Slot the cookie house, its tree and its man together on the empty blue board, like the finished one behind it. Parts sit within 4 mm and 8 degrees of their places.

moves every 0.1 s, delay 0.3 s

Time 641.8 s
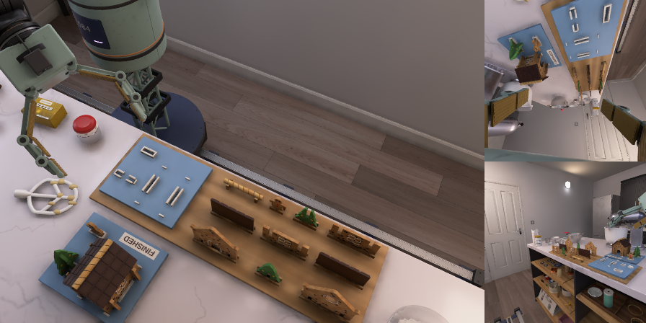C557 R430660363558557442576488564176e382499446

hold
B500499504
B500498514
B500496529
B500494543
B500493556
B500491565
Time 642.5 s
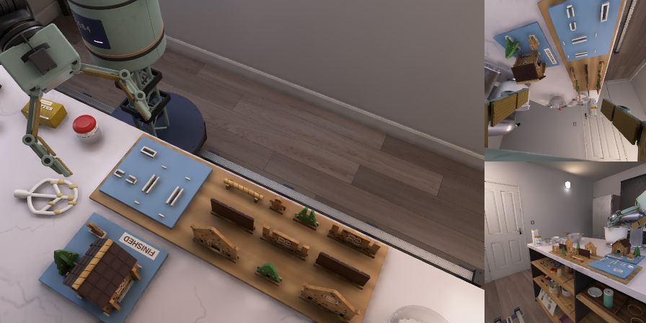C557 R434660364560557444574488566176e383499446

B499490573
B498490577
B498490577
B498491575
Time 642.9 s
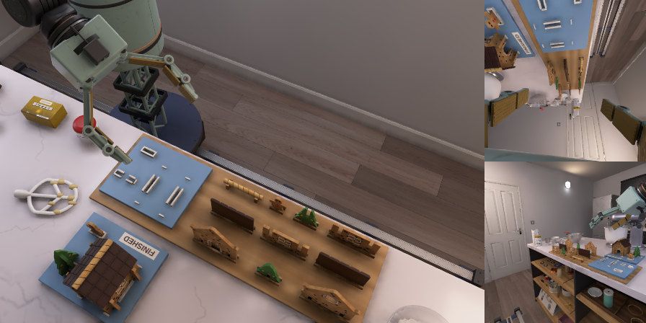C557 R462660376568558454562488577176e397498447

B497492570
B497493562
B498494551
B498496538
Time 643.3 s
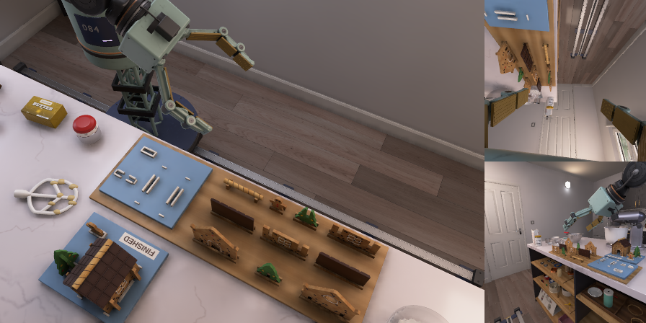C557 R495660399576558470544489589176e416498455

B498498523
B499499510
hold
hold
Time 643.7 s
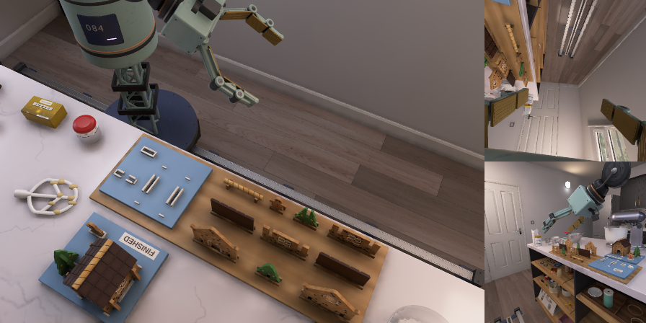C557 R513660417579558480532489594176e429498463

hold
R500500499500499500460
R500501497499497501460
R501502493497494503460
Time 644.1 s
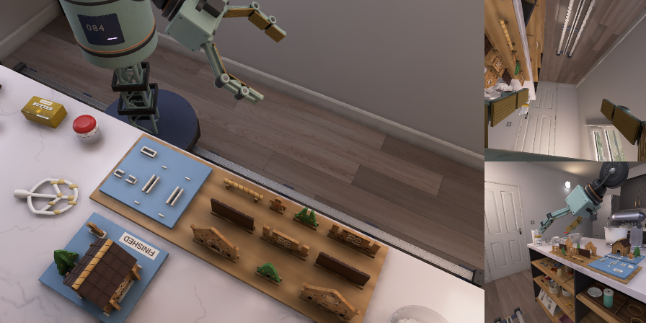C557 R514660418580557481530488595176e430498463

R501503488495490505460
R501503484493486507460
R500504482491485509460
R501504482490485509460
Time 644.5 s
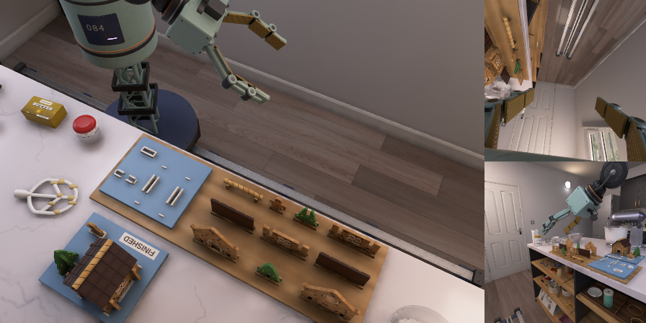C557 R514661417579559485525492597147e429499462

R501503484490486509460
R501504483490486509460
R501503484489486510460
R501503484488487510460
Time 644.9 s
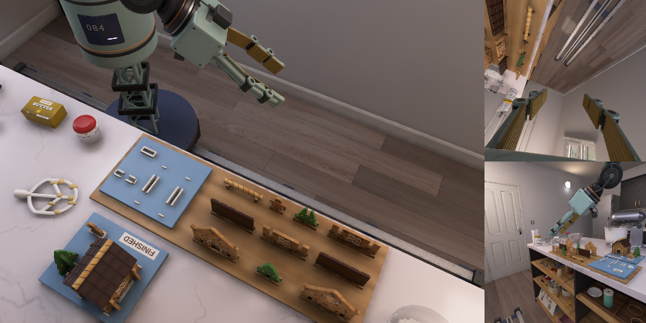C557 R515663410574567494503506600090e428500460

R501503485488488510472
R501504485488488509500
R502504485488487509500
R501504485488487510500
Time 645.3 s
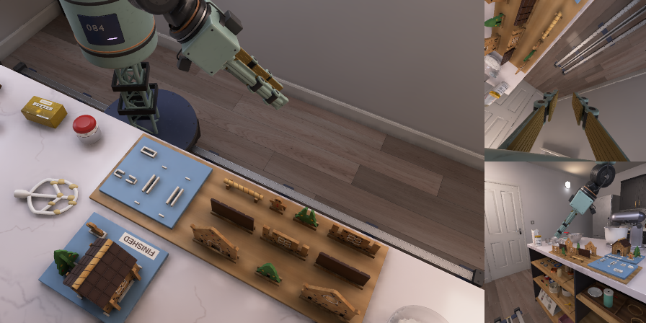C557 R515664403566575497481520596032e429500460

R501503485487488510500
R501504485487488510500
R501504486487488510500
R501504485487488509500
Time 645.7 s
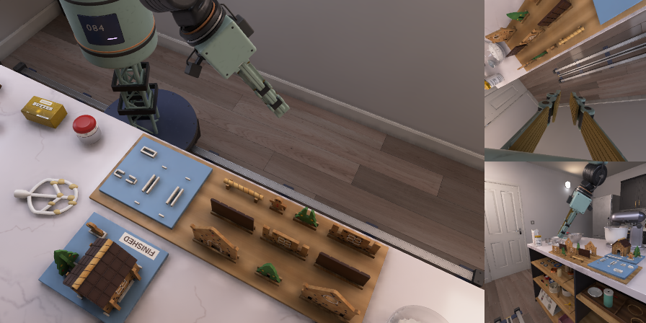C557 R515666396556583496459531586026e432501461

R501504485487488509500
R500503485486488509500
R501504485486488509500
R500504485486488509500
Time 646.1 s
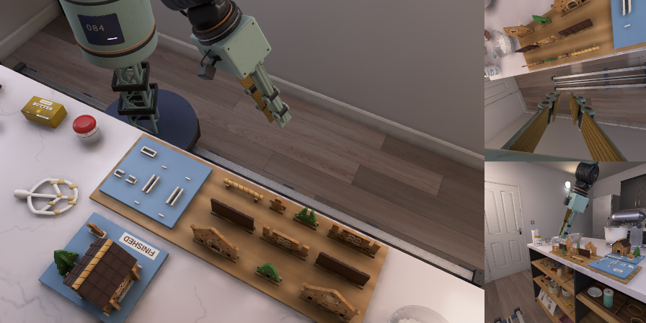C557 R516667390546588490440539570026e435502462

R501504484487488509500
R501503484487488509500
R500504484487487508500
R500505484486487508500
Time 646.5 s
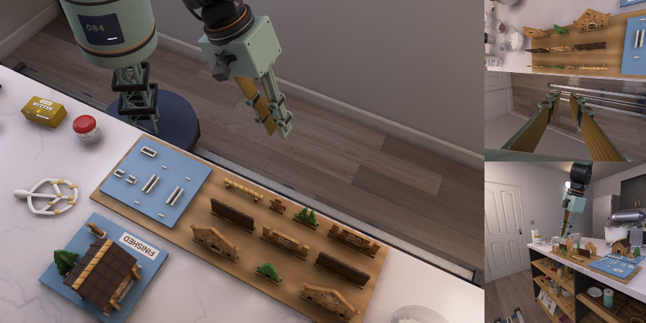C557 R516669383537591481424542549026e439503463

R501505484486487507500
R502504484487487507500
R500505483487486507500
R500505482487486506500
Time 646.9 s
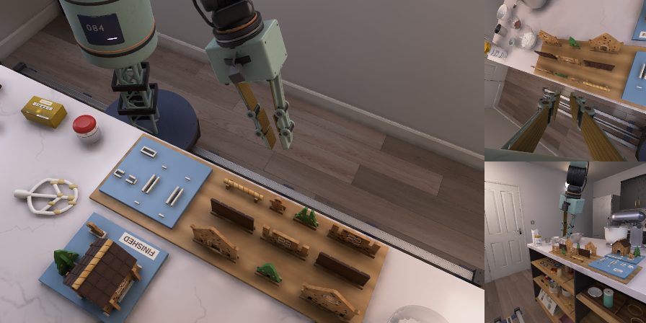C557 R516670376532590471412539526026e443505463

R500505481487486505500
R499505481488485505500
R498505482489486505500
R499504484491487503500
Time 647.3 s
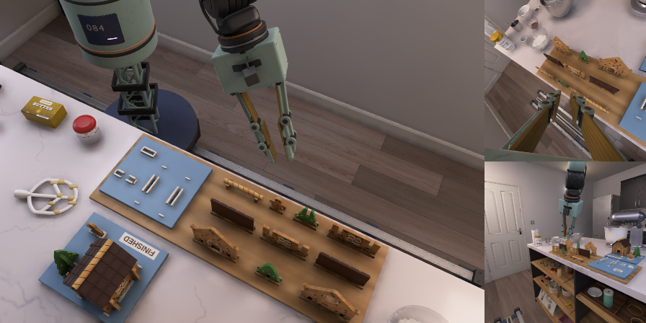C557 R517672369531587462406533500026e446507462

R499504484491487502500
R500505482491485502500
R500505480491484502500
R501506479491483502500
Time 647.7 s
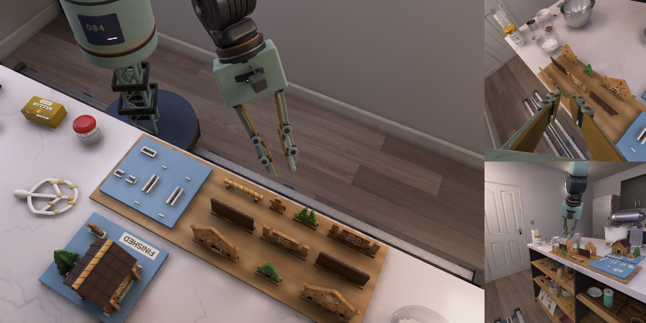C557 R517674362533583455406525477026e447510458

R501506479490482502500
R502506478491482501500
R501507478491482501500
R501508478492481500500
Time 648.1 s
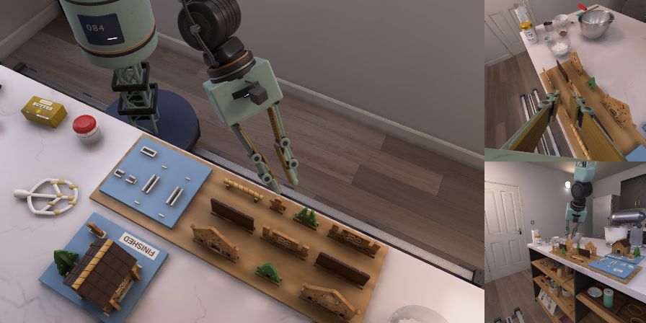C557 R518677354541579454414517453026e445514452

R501507479492481500500
R501508479493482500500
R502509481493483500500
R501510484494485500500
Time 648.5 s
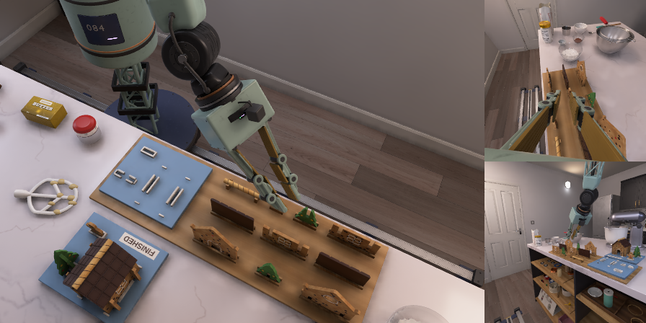C557 R518680345552574457430509430026e441520443

R501511487496488499500
R500512493498493499500
R500511496498497499500
R500506499
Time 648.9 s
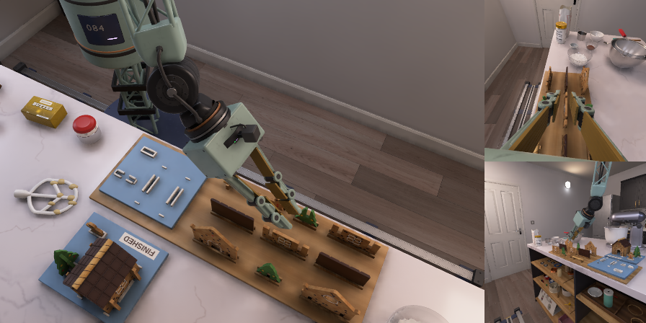C557 R519684338560572464448501415026e437528433

hold
hold
hold
hold
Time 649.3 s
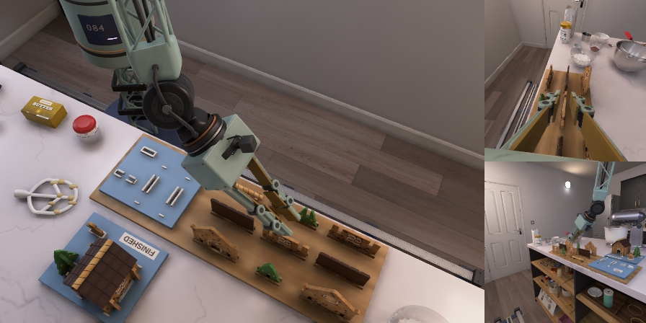C557 R519687337562570466452500412026e436533429

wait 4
R500509500
R501518500
R501526499501500501500
R500527499
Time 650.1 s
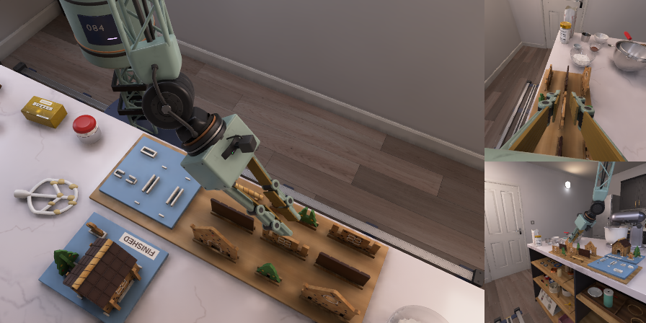C557 R519687337562570466452500412026e436533429

R500527499
R500527499
R500522500
R500515500
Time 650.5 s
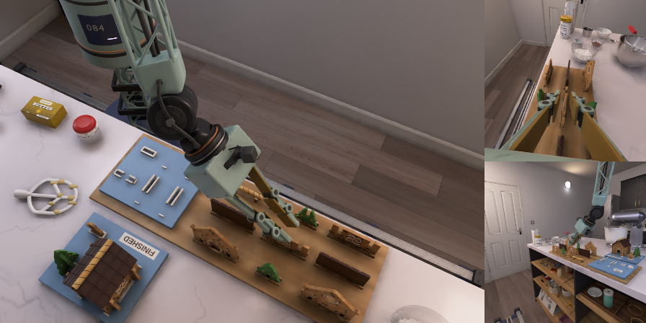C557 R519696336562571466452500412026e438539425

R500508500500500500500
hold
hold
R500499501500500500482
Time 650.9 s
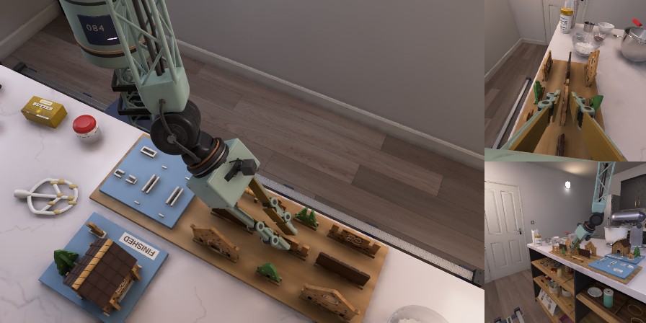C557 R519705336562571466452501412026e440545422

hold
R500500500
hold
hold
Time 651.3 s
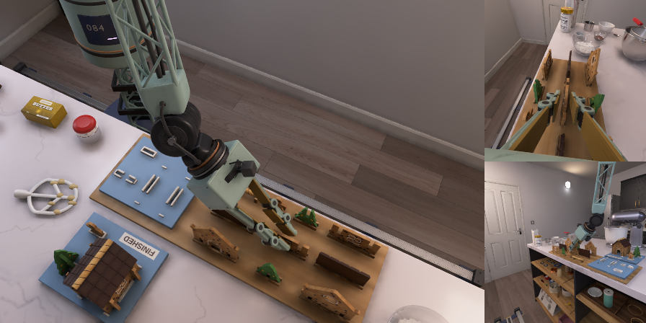C557 R519706336562571467452501412026e440546421

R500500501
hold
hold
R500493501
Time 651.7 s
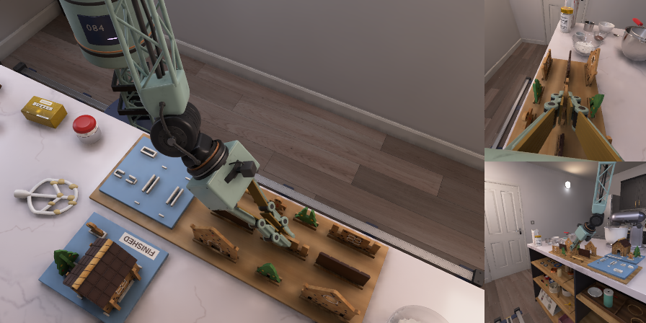C557 R519706336562571466452500412007e440546421

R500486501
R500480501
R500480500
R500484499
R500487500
